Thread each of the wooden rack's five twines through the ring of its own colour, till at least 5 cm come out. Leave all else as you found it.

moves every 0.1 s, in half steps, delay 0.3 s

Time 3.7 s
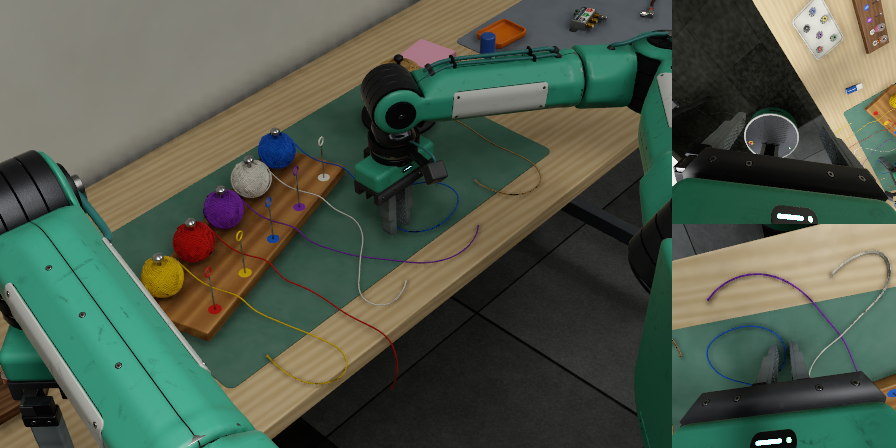C542 R510741525500600500428500431017e602692540 L440667384500600500500500600110e499627314

hold
hold
R502498496500500500491
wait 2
R503498499
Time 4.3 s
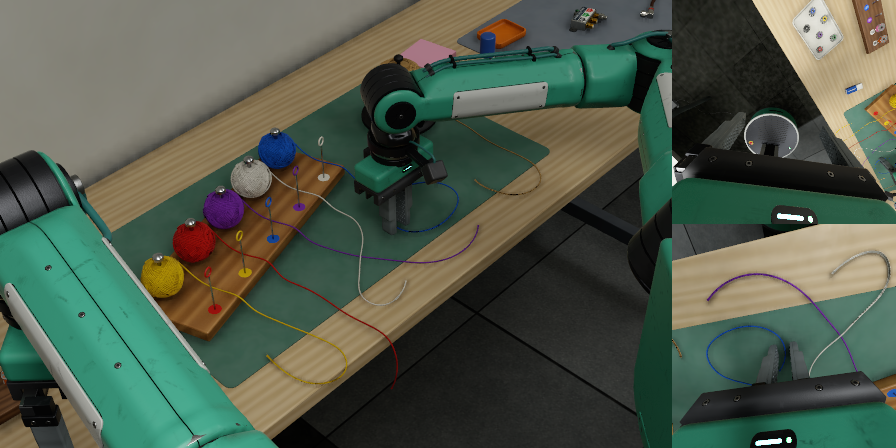C542 R510741525500600500428500431018e602692540 L440667384500600500500500600110e499627314

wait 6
R504496497
hold
hold
hold
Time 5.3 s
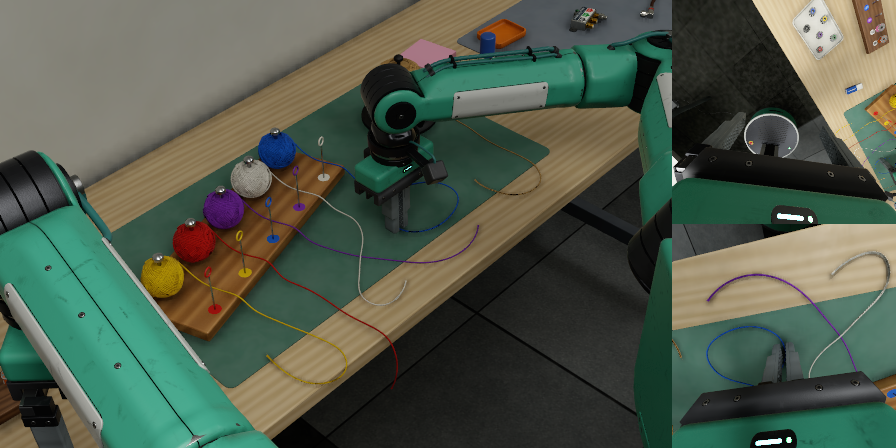C542 R510741524500600500428500431007e602692540 L440667384500600500500500600110e499627314

R501498498500500500506
hold
hold
hold
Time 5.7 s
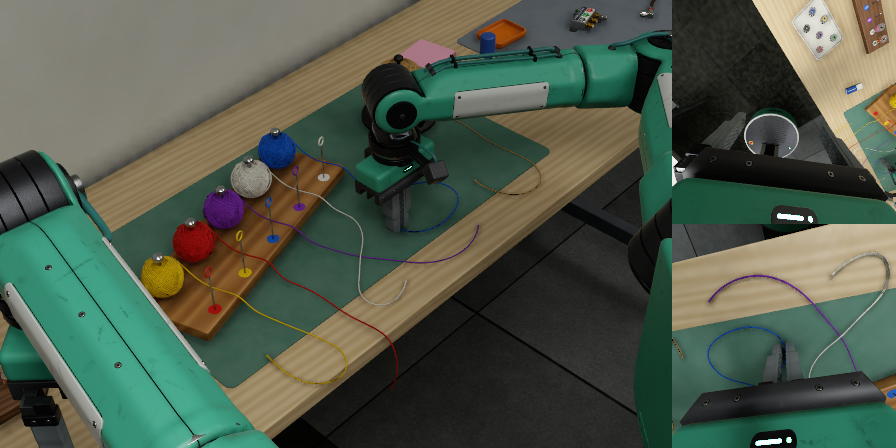C542 R510740524500600500428500431013e602692540 L440667384500600500500500600110e499627314

R503498499500500500495
hold
hold
hold
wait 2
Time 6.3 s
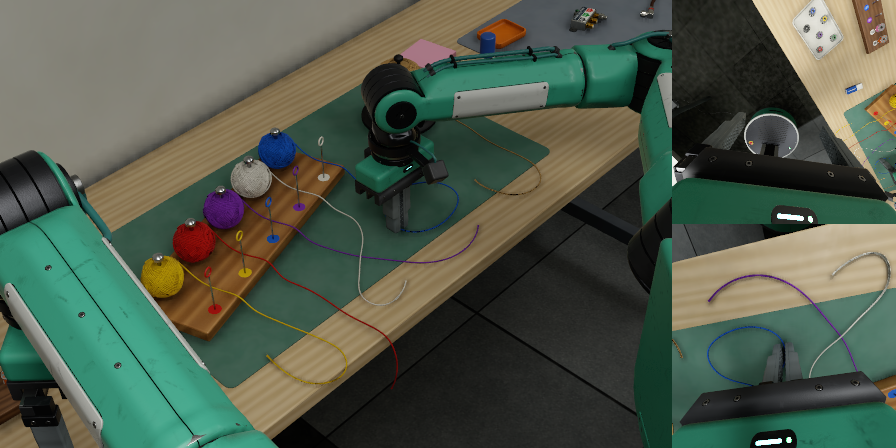C542 R510741525500600500428500431006e602692540 L440667384500600500500500600110e499627314

R502496496502500501497
hold
hold
hold
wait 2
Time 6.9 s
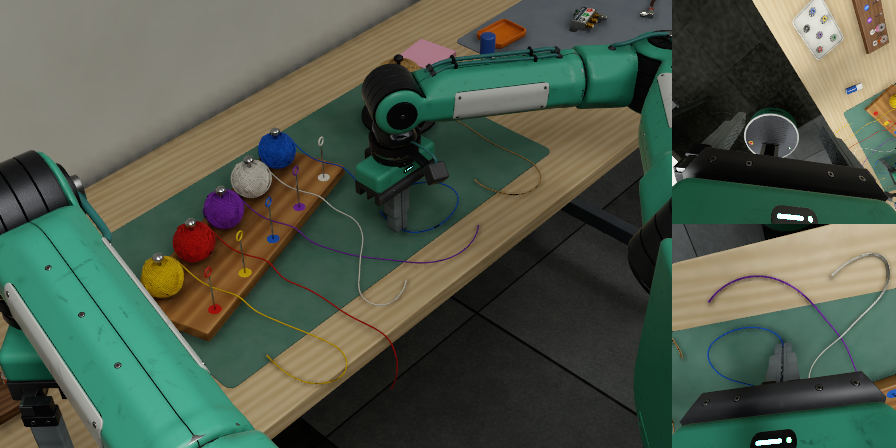C542 R510740524500600500428500431001e602692540 L440667384500600500500500600110e499627314

R493484496500532500500
R485470494500564500500
R482464492500578500500
R482464492502580501500e475490504
R482466492502578501500e475488504
R479466493500578500500e470484504
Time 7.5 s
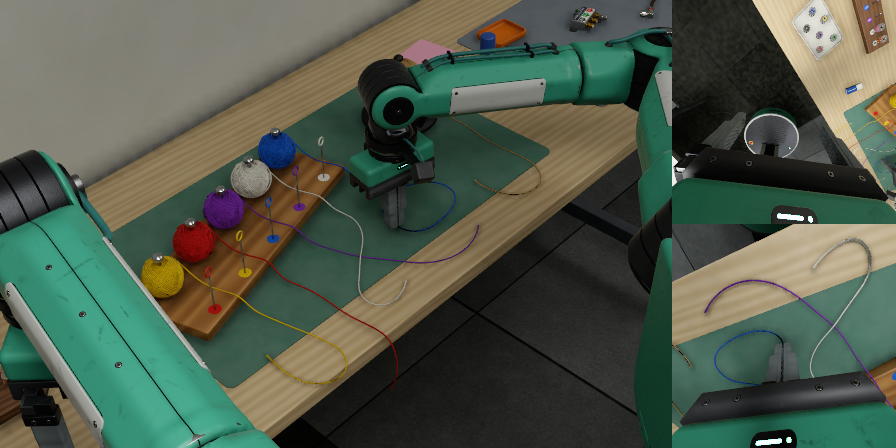C542 R509738524500600500414500449001e600690540 L440667384500600500500500600110e499627314

R474472493500578500500e466482504
R468476492500578500500
R466480491500578500500
R465480492502580501500
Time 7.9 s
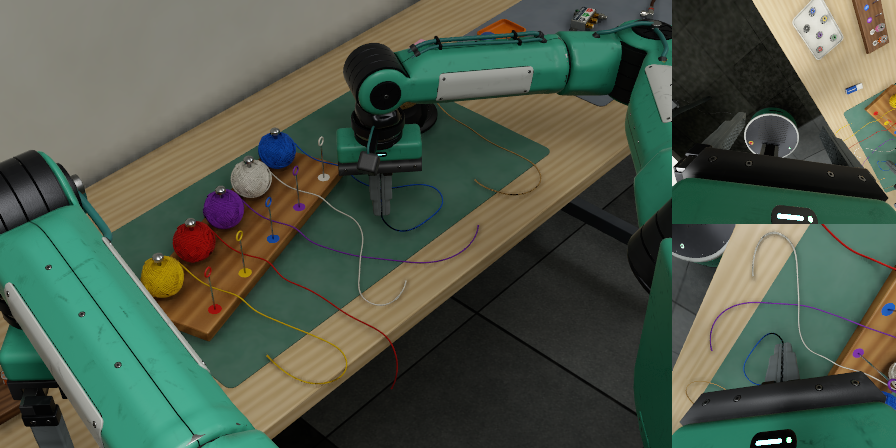C542 R504731523500600500400500506001e595688541 L440667384500600500500500600110e499627314

R467480493502578501500
R469480494500578500500
R469480494500578500500
R469480494502578501500
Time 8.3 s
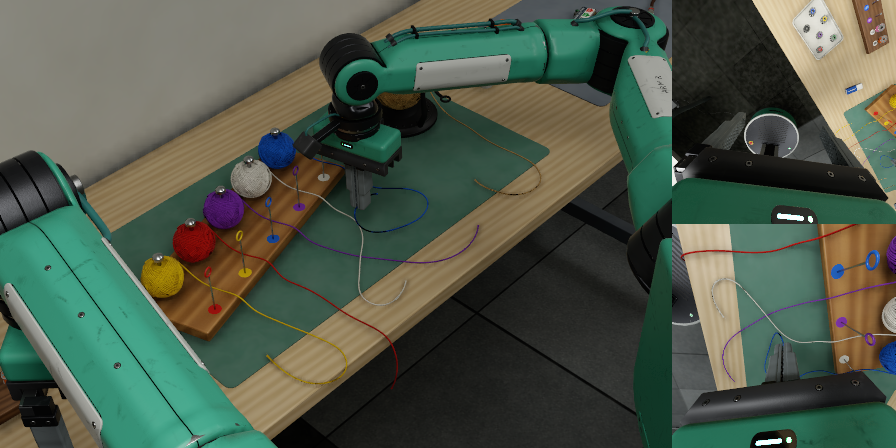C542 R497726521500600500420500560001e587683542 L440667384500600500500500600110e499627314

R469478494502578501500
R471478495500580500500
R473480495500578500500
R473480495502578501500e472474494
